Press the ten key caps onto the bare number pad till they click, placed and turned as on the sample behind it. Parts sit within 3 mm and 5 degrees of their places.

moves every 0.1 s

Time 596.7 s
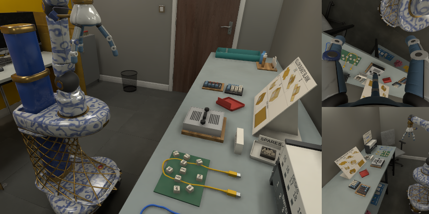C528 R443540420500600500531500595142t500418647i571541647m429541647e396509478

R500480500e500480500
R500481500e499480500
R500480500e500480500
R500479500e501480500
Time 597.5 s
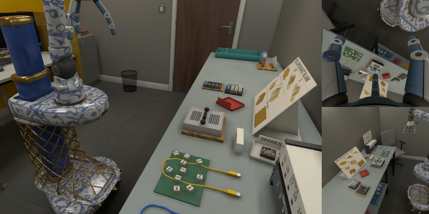C528 R443523420500600500531501595142t500418647i571541647m429541647e396491478

R500480500e500480500
R500480500e500480500
R500480500e500480500
R500480500e500480500
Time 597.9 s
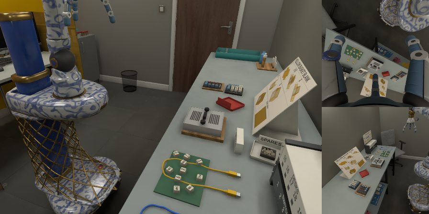C528 R443513420500600500531501595142t500418647i571541647m429541647e396482478

R500481500e500480500
R500484500e498480501
R500488500e498482501
R500493500e499489501
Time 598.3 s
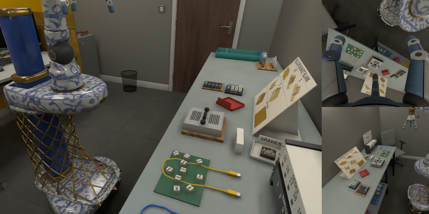C528 R443507420500600500531501595142t500418647i571541647m429541647e395474478

hold
hold
hold
hold
R500499500
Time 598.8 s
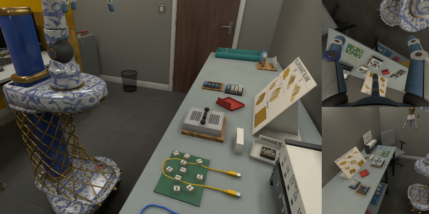C528 R443506420500600500531500595142t500418647i571541647m429541647e395473478

B503502500
B509504500
B516506499
B521509499
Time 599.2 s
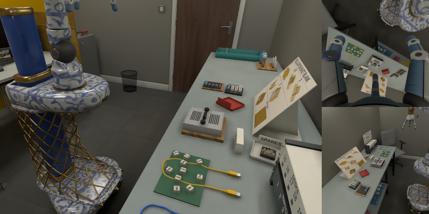C528 R447506421500600500531500595142t500418647i571541647m429541647e399473479

B526512499
B531514499
B535515499
B539517498
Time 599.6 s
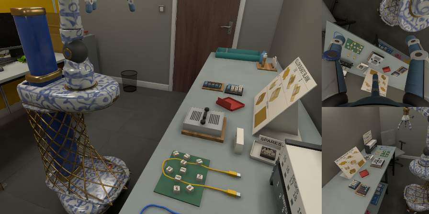C528 R462506422500600500531500595142t500418647i571541647m429541647e413473480

B542519498
B544520498
B545520498
B546520498
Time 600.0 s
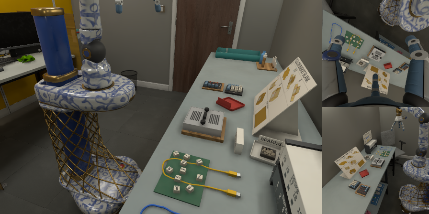C528 R482506424500600500532500595142t500418647i571541647m429541647e435473482

B546520498
B546520498
B544519499
B542518499
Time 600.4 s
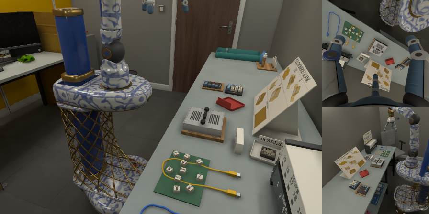C528 R504506425500600500532501595142t500418647i571541647m429541647e457473484

B539517498
B535516498
B530514499
B525511499
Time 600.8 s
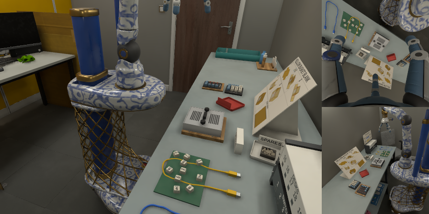C528 R521506426500600500533501594142t500418647i571541647m429541647e474473485

B520509499
B515507500
B509504500
hold
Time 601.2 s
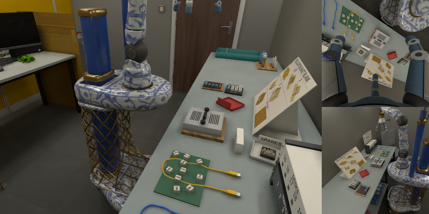C528 R529506427500600500533501594142t500418647i571541647m429541647e481473486

hold
hold
hold
hold
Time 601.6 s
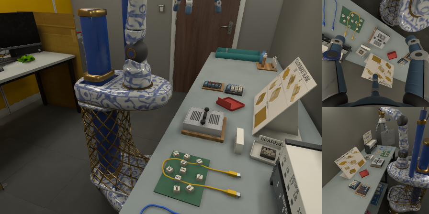C528 R529506427500600500533501594142t500418647i571541647m429541647e481473486

hold
R500500498t500503500i497499500m503498500
R500500496500501500500t500509500i493496500m507496500
R500500492t500512500i490494500m510494500
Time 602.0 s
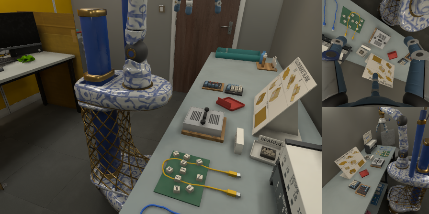C528 R529506426500600500534500594136t500424647i566538647m434538647e482473485

R500500488500502500500t500511500i491494500m509495500
R501500484500502500500t500508500i491495500m509495500
R501500481500502500500t500506500i491495500m509495500
R501503480500503500500t500505500i491495500m509495500
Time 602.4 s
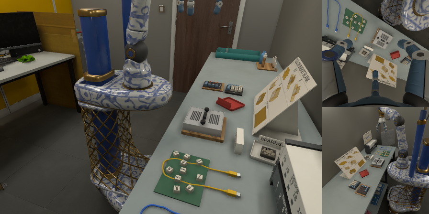C528 R529506418500600500537500593112t500435647i555532647m445532647e488474482

R501507480500503500500t500505500i491495500m509495500
R501512480499503500500t500506500i491495500m509495500
R501518481499503500500t500507500i491494500m510494500
R501526481500503500500t500508500i490494500m510494500
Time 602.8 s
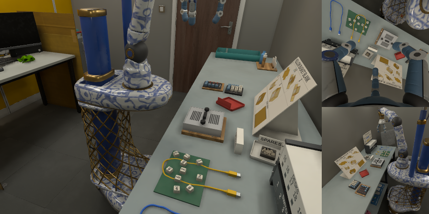C528 R530513410500600500541500591091t500442647i544525647m456525647e493476477

R501533480500503500500t500508500i490494497m510494497
R500540480499503500500t500508500i490494493m510494492
R500545481499503499500t500508499i490494488m510494488
R501553481500503499500t500509498i490494488m510494488
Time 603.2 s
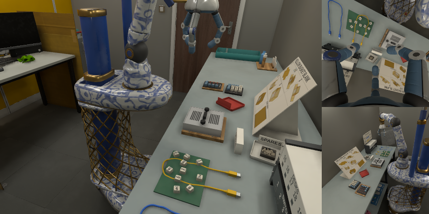C528 R530532401500600500545500589064t500452647i531518638m469518638e496477474

R501559481500503500500t500511493i490495492m509495493
R501566481499503500500t500512490i492496497m505497497
R500569481499503500500t500513488i497499499
R500567481499503500500t500511491i497498499m504498499e522515481
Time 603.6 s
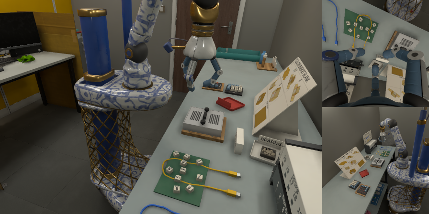C528 R531561392500600501549499587043t500467635i523514633m475514633e502481467

R501563481499503500500t500509495
R501556481499503500500t500505500m501499499
R500549481499503499500t500499502i492495496m508496496
R501542481499503499500t500493502i499500500m501500500
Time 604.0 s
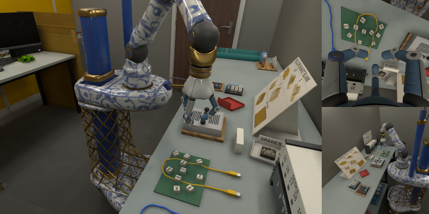C528 R531583384500600501552499585034t500473634i521512632m478512632e511490456

R501536481499503500500t500500499i501501501m500500501
R501529483499503500500t500504498
R501522487i502501501
R501514492499501499500
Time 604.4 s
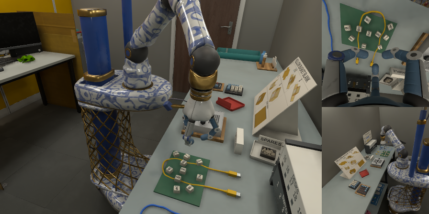C528 R532597377500600501556499583034t500474632i521513633m479512633e515498448

R500508495t500501500
R500503497
hold
hold
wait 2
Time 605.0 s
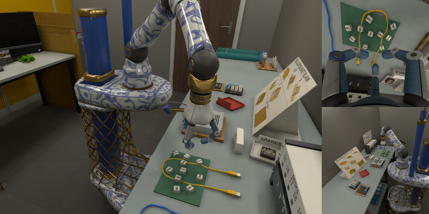C528 R532599376500600500556500583034t500475632i521512633m479512633e516499446

R498500498500505500500
R496500494500510500500
R493500488500518500500e506509495
R490500483500527501500
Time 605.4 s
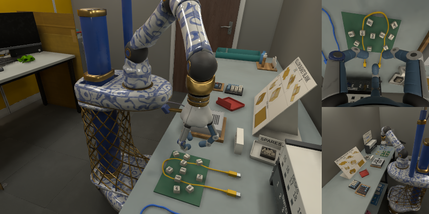C528 R530599373500600500569500573034t500475632i521512633m479512633e517501445

R487502478500535501500
R484506475500540500500
R483513473500543500500
R484521473500543500500
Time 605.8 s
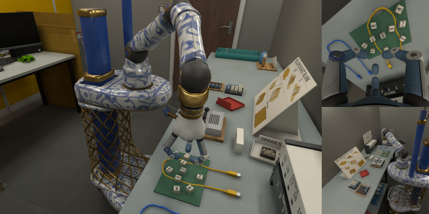C528 R523603360500600501599500513034t500475632i521512633m479512633e518510437

R486531477499537500500
R488537482499530500500
R492535487499521500500e502527486
R495529492499513500500e503522490
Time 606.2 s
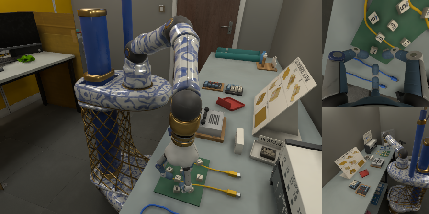C528 R518618353499600501596501473034t500475632i521512633m479512633e518524429

R498520497499506499500
R499511500
R500505500500500500500
hold
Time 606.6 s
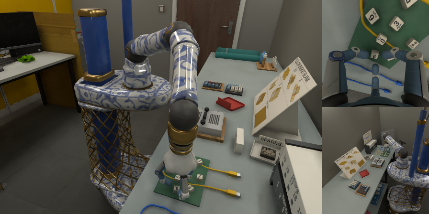C528 R518623353500600501595500470034t500475632i521512633m479512633e519528427

R500500500
hold
hold
R500505501499499500500t500503500i498499500m503499500
R499509502499498500500t500505500i496497500m504497500
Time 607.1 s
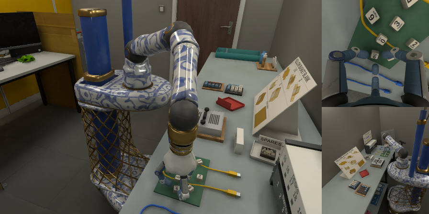C528 R518624353500600500595500470033t500475632i521512633m479512633e519528427

R499508501m504497500
R500506500t500504500i496497500m504497500
Rt500503500i496498500m505498500
R500501501t500503500i496498500m505498500
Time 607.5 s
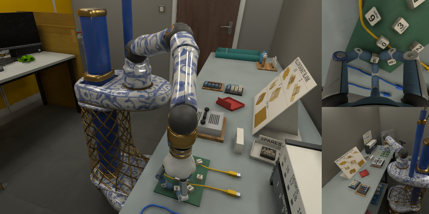C528 R518626353500600500596500471022t500481633i517509633m484509633e519529427

Rt500503500i495498500m505498500
R500500500t500499500i499500500m501500500
Rt500501499i497498498m503498498
Rt500502498i496498497m504498497
hold
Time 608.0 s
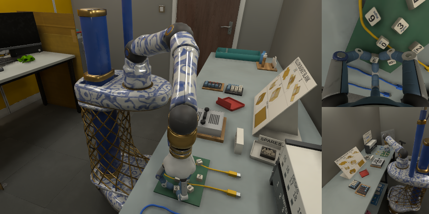C528 R518626353500600500596500471018t500482632i515508633m486508633e519529427

hold
R500495500
R500488500i497498498
R500477502
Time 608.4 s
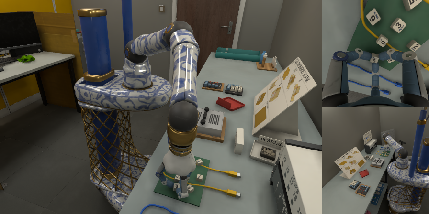C528 R518623353500600500596500471018t500482632i515508632m486508633e519527427

R502467505
R506460513500501500500
R511459525501503500500e509468527
R517466539501505500500e514465537
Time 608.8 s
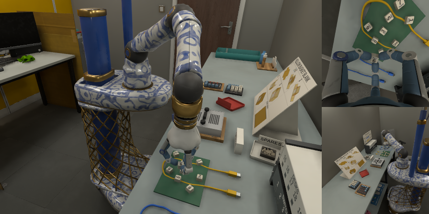C528 R521606361500600499595499468018t500482632i515508632m486508633e520515435

R521475550500507500500e516464544
R524486557500507500500e515468548
R526495561501507501500
R526499562501508501500
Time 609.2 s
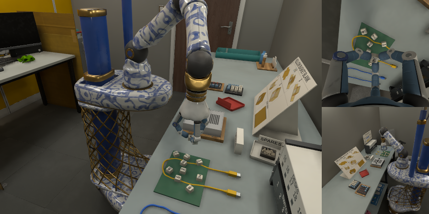C528 R532601387500600499591499458018t500482632i515508632m486508633e526501456

R526499563501508500500
R526500564501508500500e504483547
R526500563501508501500
R527500563501508501500
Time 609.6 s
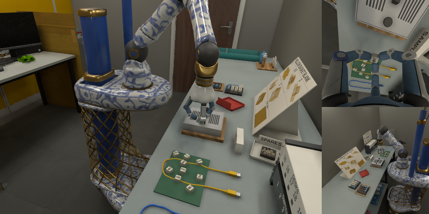C528 R543601415500600499585499447018t500482632i515508632m486508633e527492478

R526500562501508500500
R526500562501508500500e494492542
R526499562501508500500e494495542
R526499562501507500500e493496540
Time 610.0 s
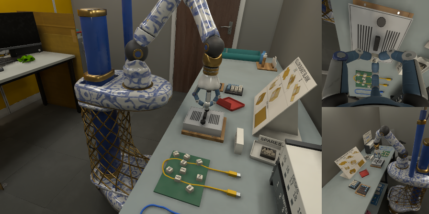C528 R554601443500600499578499437018t500482632i515508632m486508633e523488497

R526500561501507500500e492498537
R526500561501508500500e492501536
R526500562501508500500e492503535
R526500562501508500500e493505534
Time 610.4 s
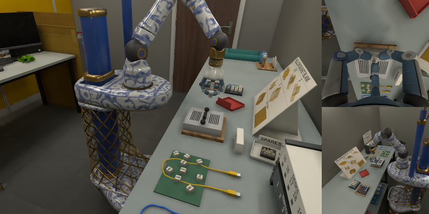C528 R565601471500600499570500428018t500482632i515508632m486508633e520488514

R526500561501508499500m503497497e494508533
R526500561501507499500e494510532
R526500562501507500500e496512531
R526500562501508500500e497515530
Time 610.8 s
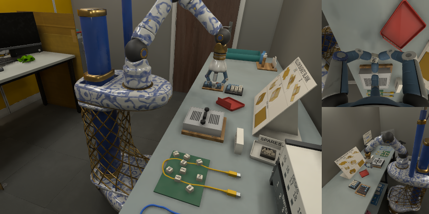C528 R575601495499600499562500422018t500482632i515508632m486507632e517493529

R526500561501508499500e498517529
R526500561501507499500
R527500562501507500500
R527501561501508500500
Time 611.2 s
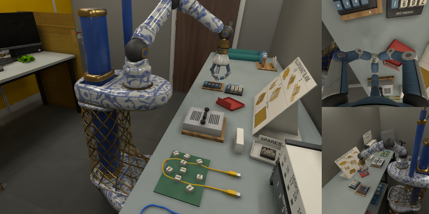C528 R588601526499600499551500414018t500482632i515508632m486507632e517501542

R526501559501508499500e506525521
R522500552501506499500m503499498e506524518
R518500542501505500500
R513500528501504500500
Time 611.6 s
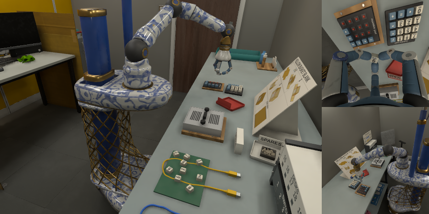C528 R596601548499600499543499410018t500482632i515508632m486507632e519512550

R509500516501502499500
R504500507501501499500
R502499502
hold
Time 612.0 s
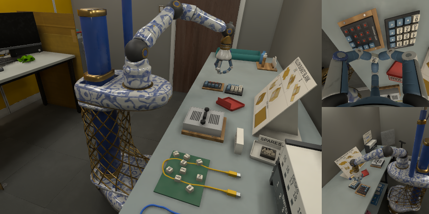C528 R598601551500600499541500409018t500482632i515508632m486507632e520514550

R500500499
hold
hold
R500500500500495500500
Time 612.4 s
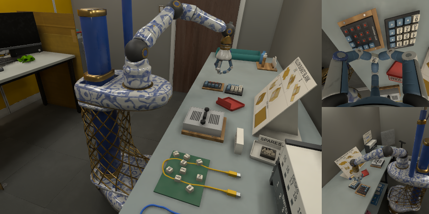C528 R598601551500600500543500410018t500482632i515508632m486507632e520514550

R500500501500489500500
R499499502500481500500
R499499502500472500500
R499500503500462500500e501495495
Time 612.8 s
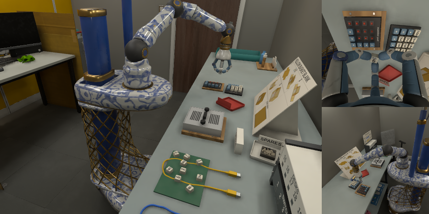C528 R598601552500600500566500425018t500482632i515508632m486507632e521512549

R499500505500456500500
R498499506500453500500m504500499
R498500505501452500500
R498500505501452501500e503495493
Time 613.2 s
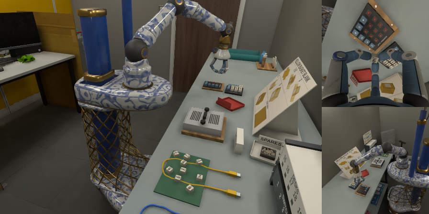C528 R597601554500600500600500495018t500482632i515508632m486508633e522509545

R499501505500453501500
R498505505500453500500
R498511504500454500500
R499520504500459500500
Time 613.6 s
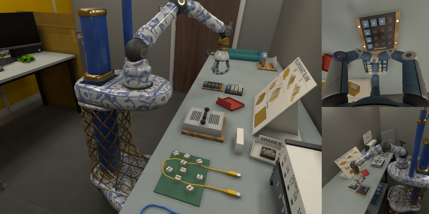C528 R596605556500600500579501562018t500482632i515508632m486508633e524508542

R499528504500466500500
R499529502501477500500e508512502
R499526501501487500500m503498498e507512503
R499519500500494500500
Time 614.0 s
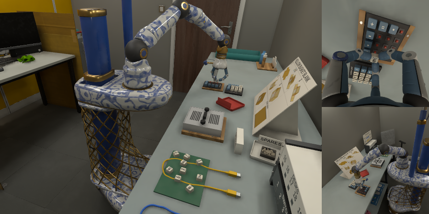C528 R596617558499600500556500583018t500482632i515508632m486508633e528513542

R500511499
R500505500
R500502500
hold
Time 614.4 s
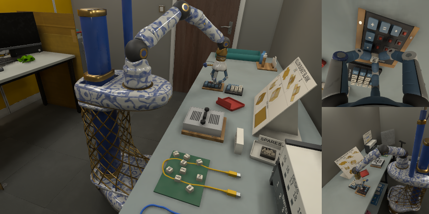C528 R596619557499600500555501583018t500482632i515508632m486508633e529514542

hold
hold
R501500501
R502501502500501500500
R501503501
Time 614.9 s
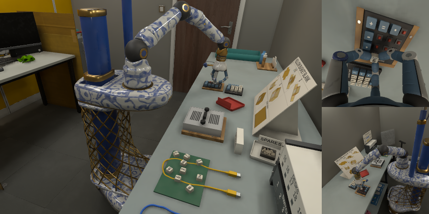C528 R597620558499600500556501583018t500482632i515508632m486508633e529515543

R500504500
R500503500
hold
R500501500
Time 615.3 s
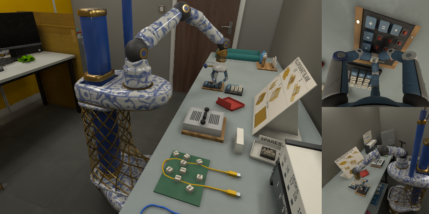C528 R597621558499600500556501583018t500482632i515508632m486508633e530515543

hold
hold
Rt500501499i498498499m502499498
R500500499500501500500i499499500m501499500
Rt500499500i501500500m499500500
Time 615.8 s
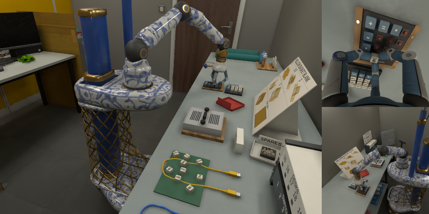C528 R597621558499600500557501582019t500481632i515508633m486508633e530516543

Rt500499500i501501500m499501500
Rt500498500i502501499m498501499
Rt500497500i502501500m498502500
Rm498501500
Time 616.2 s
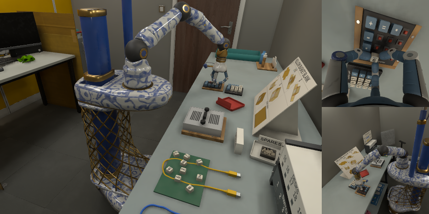C528 R597621558499600500557501582022t500480632i517509632m484509632e530516543

Ri501501500
Rt500499500
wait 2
R500497500t500505501i496498500m505498500
R500494499
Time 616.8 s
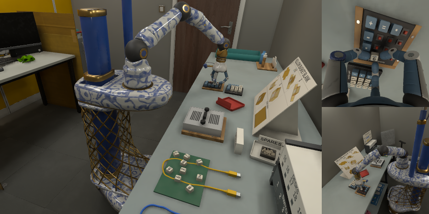C528 R597621558499600500557501582024t500479632i518510632m484509633e529515543

R500495499i496498500m505498500
Rt500504500i496498500m505497500
Rt500504500i496498500m504497500
R500501500t500504500i496498500m504497500
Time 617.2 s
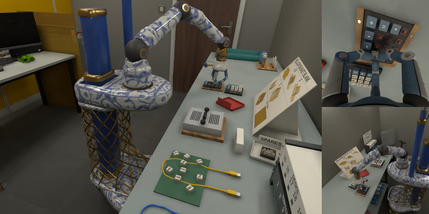C528 R597619557499600500557501582012t500485633i513507632m490506633e529515542

R500502500t500504500i496498500m505497500
R500503500t500505500i496498500m505497500
Rt500505500i496498500m505498500
R500501500500501500500t500505500i496498500
